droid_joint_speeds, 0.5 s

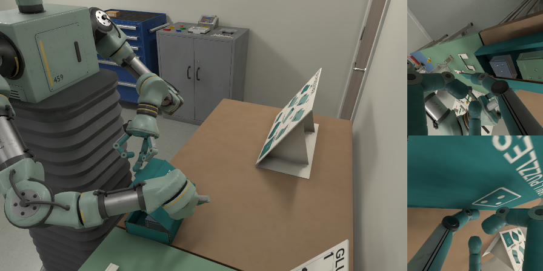R joints 47 26 -48 76 116 -103 -26, 509 -86 57, -18 58 -79, 4 81 58, 10, tips 0 0 146, 17 9 108, -17 10 109. L joints 37 17 -53 127 85 -102 27, 360 -85 156, 9 -67 -74, -7 74 -67, 10, tips 0 0 146, 16 -9 108, -17 -10 108. Torso joints 490. Base. Camera 787 -655 688, -31 79 -53, 93 36 1

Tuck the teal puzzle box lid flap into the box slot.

[0.00, 0.00, 0.00, 0.00, 0.00, 0.00, 0.00, 0.90, 0.000, 0.000, 0.000, 0.000, 0.000, 0.000, 0.000, 0.000, 0.000, -0.16, 0.01, -0.04, -0.07, -0.13, 0.09, -0.14, 0.93, 0.000, 0.000, 0.000, 0.000, 0.000, 0.000, 0.000, 0.000, 0.000, 0.000, 0.000, 0.000, 0.000]
